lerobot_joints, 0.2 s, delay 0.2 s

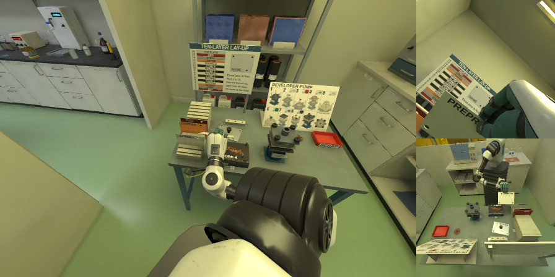R joints -32 30 117 -79 -73 96, 307 -458 236, 43 -80 -43, 30 -32 90, 0, tips 15 42 124, 21 52 126, 3 52 125, -12 52 121, -27 49 109. Torso joints 441. Base. Head -52 46. Camera 40 -68 706, 43 -54 -72, -78 -62 0
{"j1.pos": -31.6, "j2.pos": 29.9, "j3.pos": 117.4, "j4.pos": -79.2, "j5.pos": -73.4, "j6.pos": 95.5, "grip.pos": 0, "thumb_x.pos": 15.4, "thumb_y.pos": 41.9, "thumb_z.pos": 123.8, "index_x.pos": 20.5, "index_y.pos": 52.5, "index_z.pos": 125.7, "middle_x.pos": 3.3, "middle_y.pos": 51.9, "middle_z.pos": 124.6, "ring_x.pos": -11.8, "ring_y.pos": 52.5, "ring_z.pos": 121.0, "little_x.pos": -27.1, "little_y.pos": 49.4, "little_z.pos": 109.2, "t1.pos": 441.5, "forward.pos": 0.0, "left.pos": 0.0, "turn_left.pos": 0.0, "pan.pos": -51.7, "tilt.pos": 45.8}

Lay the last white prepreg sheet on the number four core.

{"j1.pos": -35.5, "j2.pos": 33.9, "j3.pos": 97.7, "j4.pos": -97.7, "j5.pos": -82.5, "j6.pos": 121.7, "grip.pos": 0, "thumb_x.pos": 20.1, "thumb_y.pos": 77.5, "thumb_z.pos": 102.7, "index_x.pos": 19.3, "index_y.pos": 29.7, "index_z.pos": 113.8, "middle_x.pos": 4.9, "middle_y.pos": 43.3, "middle_z.pos": 120.2, "ring_x.pos": -11.7, "ring_y.pos": 51.2, "ring_z.pos": 120.6, "little_x.pos": -27.2, "little_y.pos": 49.6, "little_z.pos": 109.2, "t1.pos": 441.5, "forward.pos": 0.0, "left.pos": 0.0, "turn_left.pos": 0.0, "pan.pos": -51.6, "tilt.pos": 45.8}
